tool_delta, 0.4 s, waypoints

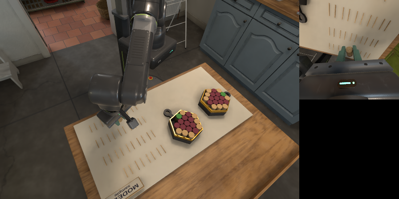R -87 533 265, 2 99 13, -64 11 -76, 22. Base. Camera 632, 4 83 56, 100 -4 0

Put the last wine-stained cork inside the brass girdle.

R565414475501544473478
